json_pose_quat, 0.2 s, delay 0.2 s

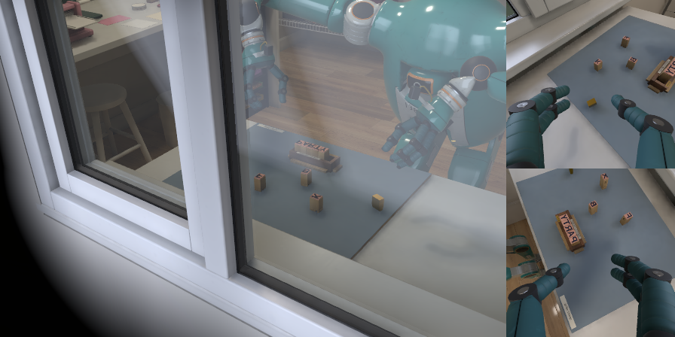R 491 -286 914, 23 45 -87, 92 -39 4, 59, tips 0 -39 146, 12 38 147, -12 38 147. L 559 98 905, 57 -48 -67, -72 -68 -13, 60, tips 0 39 146, 12 -38 147, -12 -38 147. Camera 1596 550 1521, -67 -55 -50, -61 79 -5
{"right": {"position": [0.491, -0.286, 0.914], "rotation": [0.126, -0.802, -0.538, -0.226], "gripper": 0.059, "thumb": [0.000, -0.039, 0.146], "index": [0.012, 0.038, 0.147], "middle": [-0.012, 0.038, 0.147]}, "left": {"position": [0.559, 0.098, 0.905], "rotation": [0.106, 0.828, -0.387, 0.391], "gripper": 0.060, "thumb": [0.000, 0.039, 0.146], "index": [0.012, -0.038, 0.147], "middle": [-0.012, -0.038, 0.147]}}

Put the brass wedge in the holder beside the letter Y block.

{"right": {"position": [0.493, -0.343, 0.931], "rotation": [0.120, -0.853, -0.450, -0.235], "gripper": 0.060, "thumb": [0.000, -0.040, 0.146], "middle": [-0.012, 0.039, 0.147]}, "left": {"position": [0.582, 0.078, 0.856], "rotation": [0.001, 0.907, -0.324, 0.270]}}
